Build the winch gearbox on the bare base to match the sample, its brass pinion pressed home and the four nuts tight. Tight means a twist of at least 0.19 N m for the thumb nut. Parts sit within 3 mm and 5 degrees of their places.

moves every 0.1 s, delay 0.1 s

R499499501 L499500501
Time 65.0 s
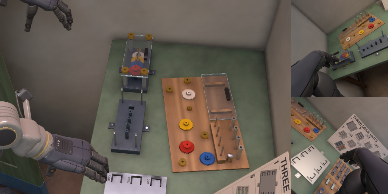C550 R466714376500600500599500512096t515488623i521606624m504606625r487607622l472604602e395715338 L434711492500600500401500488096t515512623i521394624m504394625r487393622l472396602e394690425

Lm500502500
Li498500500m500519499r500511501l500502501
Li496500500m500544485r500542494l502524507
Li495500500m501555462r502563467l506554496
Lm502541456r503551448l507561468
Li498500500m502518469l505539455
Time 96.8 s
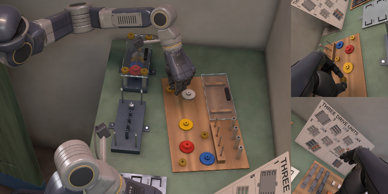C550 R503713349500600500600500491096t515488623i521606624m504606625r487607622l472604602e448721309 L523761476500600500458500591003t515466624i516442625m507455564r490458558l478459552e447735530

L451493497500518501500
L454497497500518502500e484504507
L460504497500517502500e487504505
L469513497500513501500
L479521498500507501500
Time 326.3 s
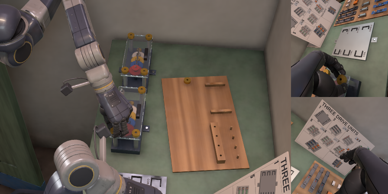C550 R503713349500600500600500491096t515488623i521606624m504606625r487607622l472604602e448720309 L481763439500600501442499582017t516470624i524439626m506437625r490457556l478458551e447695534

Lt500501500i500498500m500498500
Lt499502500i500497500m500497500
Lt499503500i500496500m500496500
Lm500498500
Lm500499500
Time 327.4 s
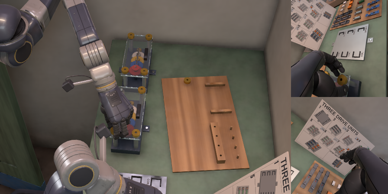C550 R503713349500600500600500491096t515488623i521606624m504606625r487607622l472604602e448720308 L482763439500600500444500583027t515474625i524432626m506433625r490460561l478460555e447696535

L498500495r500500502
L497500487r500500502
L503500490r500500502
L515499503r500500502
L518499514t499494499
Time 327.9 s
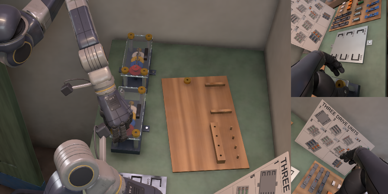C550 R503713349500600500600500491096t515488623i521606624m504606625r487607622l472604602e448720309 L482764436499600500444499583032t516479625i524432626m506432625r490460564l479461559e451696532

L513499520t495491499
L501499517t496491498
L488500512t499498500e484497507
L479500503500501499500t500501500e489495504
L475499492
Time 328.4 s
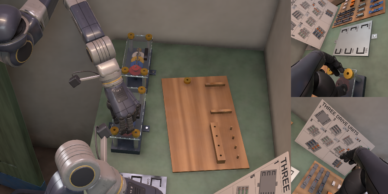C550 R503714349500600500600500491096t515488623i521606624m504606625r487607622l472604602e448720309 L485764443499600500444500583025t514472624i524432626m506432625r490460566l479461559e443697537

L476500483i501506499
L484501481t501501500i500509498m500503500
L497500483i500503499m500507499
L510499488
L519500498i500499501m500501500
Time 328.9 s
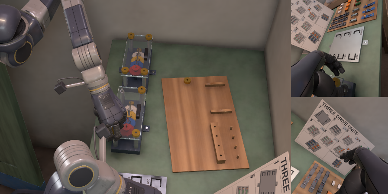C550 R502713349500600500600500491096t515488623i521606624m504606625r487607622l472604602e448720308 L477764436500600500445500583026t515474624i524433625m506432625r490460566l479461559e448696534

L523500509m500499500e498499501
L520499517e490497505
L514500521t491495500
L501500517t492492499
L488500512t498497500
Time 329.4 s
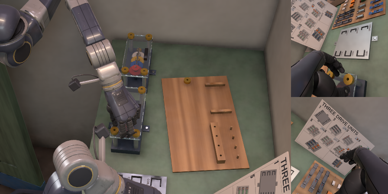C550 R502713349500600500600500491096t515488623i521606624m504606625r487607622l472604602e448720309 L487764441500600500445500583029t516476625i524432626m506432625r490460566l479461559e446696535

L479499502t501500500
L475499491
L475500483i500506499
L484501481i500508498
L497500484i500503499m501506499e522500486
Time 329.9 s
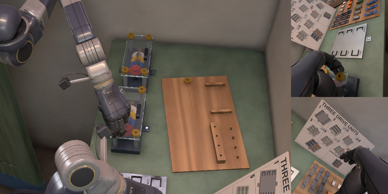C550 R503714349500600500600500491096t515488623i521606624m504606625r487607622l472604602e448720308 L479763440501600500444501583030t515474625i524431626m506427627r490460566l479461559e444696536

L510500489i500500499e518498488
L518500497i500499501m500501500
L523500508
L520499517
L514499522t491495499
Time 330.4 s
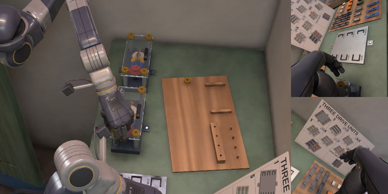C550 R502713349500600500600500491096t515488623i521606624m504606625r487607622l472604602e448720309 L484764437499600500445499583033t523481626i524432626m506433625r490460566l479461559e448696534

L501500517t492492498i500500499
L488500511t498498499e484497508
L479499502
L475499491t501501500
L475500483
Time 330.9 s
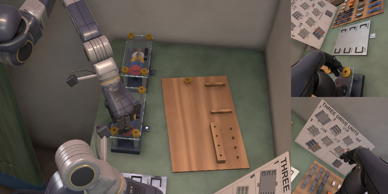C550 R503714349500600500600500491096t515488623i521606624m504606625r487607622l472604602e448720309 L483764443501600500444501583029t514474624i523427626m506433625r490460566l479461559e442696537

L484500481i500508499
L496500483i500503500m501506498
L509500488i500500501e518500490
L519500498e509498493
L524500509i500499500m500499500
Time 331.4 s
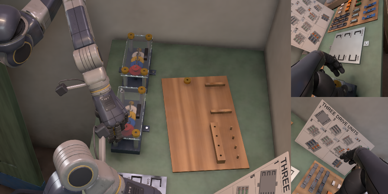C550 R502713349500600500600500491096t515488623i521606624m504606625r487607622l472604602e448720309 L479764435500600500445500583026t514474624i524433625m506433625r490460566l479461559e450696532

L520499517
L513500521t491494500
L501500517t494492499
L489500512t499498500
L479499502t501500500
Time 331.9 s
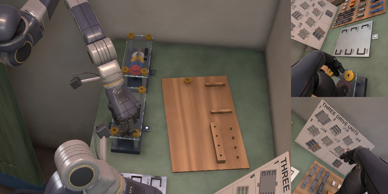C550 R503714349500600500600500491096t515488623i521606624m504606625r487607622l472604602e448720309 L486764443500600500445500583027t513473624i524432625m506432625r490460566l479461559e443697537

L474499491e502494497
L475500483i500506499e513494492
L484500481i500508499
L497500484m500506499
L510500488i500501500
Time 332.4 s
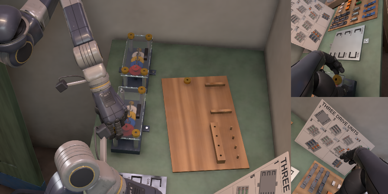C550 R503714349500600500600500491096t515488623i521606624m504606625r487607622l472604602e448720308 L477764438500600500445500583028t515474624i524432625m506430626r490460566l479461559e446695535

L519500498i500499500m500501500
L523500509
L520499517e490501506
L514500521t491495499e484499510
L501500517t493492498
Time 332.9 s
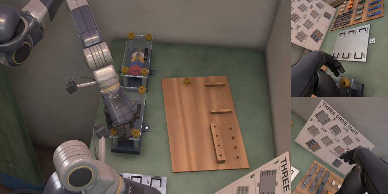C550 R502713349500600500600500491096t515488623i521606624m504606625r487607622l472604602e448720309 L486764440500600500444500583030t517478625i524432625m506432625r490460566l479461559e446696535

L488500512t498498500
L479499502t501500500
L474499491
L475500483i500506499
L484501481i500508498
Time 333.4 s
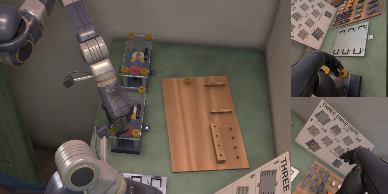C550 R503714349500600500600500491096t515488623i521606624m504606625r487607622l472604602e448720308 L480764441501600500444501583031t515474624i524428626m506427626r490460566l479461559e444695536

L493500485i500503499m501506498e519499489
L498500493i500500501m500503499
Li500499501
Lm500500501
L499499500
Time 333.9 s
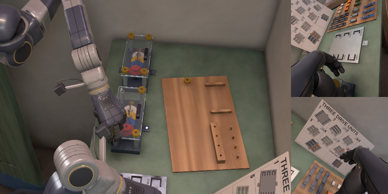C550 R503713349500600500600500491096t515488623i521606624m504606625r487607622l472604602e448720309 L477764436500600500445500583026t515474624i524432626m506433625r490460566l479461559e449695533

L503499498m500499500
L510499495
L518500499
L523500509
L520499517
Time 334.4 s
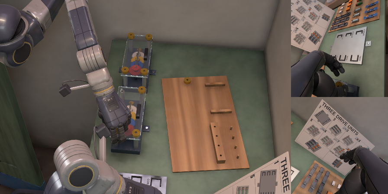C550 R502713349500600500600500491096t515488623i521606624m504606625r487607622l472604602e448720309 L482764435499600500445500583030t521477625i524433626m506432625r490460566l479461559e450696533

L514500522t491495500e483498510
L502500518t491492499e482498510
L488500511t498497500
L479499502t501500500
L474499491t502501500
